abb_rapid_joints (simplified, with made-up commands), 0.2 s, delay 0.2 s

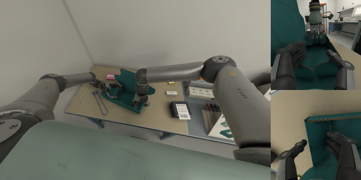R joints 86 4 -110 97 -72 -8 107, 427 29 63, 4 -2 -100, 24 97 -1, 54, tips 0 -35 145, 23 38 147, 0 37 146, -23 37 146. L joints 60 43 -104 51 -45 90 82, 477 221 87, -21 -98 -6, -95 22 -20, 57, tips 0 39 145, 23 -36 147, 0 -36 147, -23 -36 147. Torso joints 808. Base. Head 11 56. Camera 120 13 702, 55 11 -83, 19 -98 0
T_ROB_R: MoveAbsJ [86.3,3.9,-109.7,96.8,-71.7,-8.1,106.8], v10, fine, tool0;
T_ROB_R: g_MoveTo 54.0;
T_ROB_R: Set_thumb [0.0,-35.0,145.0];
T_ROB_R: Set_index [23.0,37.5,147.1];
T_ROB_R: Set_middle [0.0,36.8,146.5];
T_ROB_R: Set_ring [-23.0,36.5,146.1];
T_ROB_L: MoveAbsJ [60.2,43.0,-104.5,51.3,-45.3,90.1,82.2], v10, fine, tool0;
T_ROB_L: g_MoveTo 56.9;
T_ROB_L: Set_thumb [0.0,38.7,145.1];
T_ROB_L: Set_index [23.0,-35.8,146.7];
T_ROB_L: Set_middle [0.0,-35.9,146.9];
T_ROB_L: Set_ring [-23.0,-36.3,146.5];
Set_torso [807.6];
Set_base [0.0,0.0,0.0];
Set_head [11.1,56.0];

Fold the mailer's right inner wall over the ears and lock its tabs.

T_ROB_R: MoveAbsJ [87.7,-0.3,-115.2,100.6,-70.7,-16.1,115.1], v150, fine, tool0;
T_ROB_R: g_MoveTo 47.0;
T_ROB_R: Set_thumb [0.0,-27.8,145.0];
T_ROB_R: Set_index [23.0,38.0,146.6];
T_ROB_R: Set_middle [0.0,36.4,146.5];
T_ROB_R: Set_ring [-23.0,37.8,146.3];
T_ROB_L: MoveAbsJ [59.1,40.9,-106.4,47.7,-44.7,92.7,81.0], v80, fine, tool0;
T_ROB_L: g_MoveTo 62.5;
T_ROB_L: Set_thumb [0.0,44.4,145.4];
T_ROB_L: Set_index [23.0,-36.2,146.8];
T_ROB_L: Set_middle [0.0,-36.3,146.9];
T_ROB_L: Set_ring [-23.0,-35.9,146.6];
Set_torso [805.3];
Set_base [0.0,-0.1,0.0];
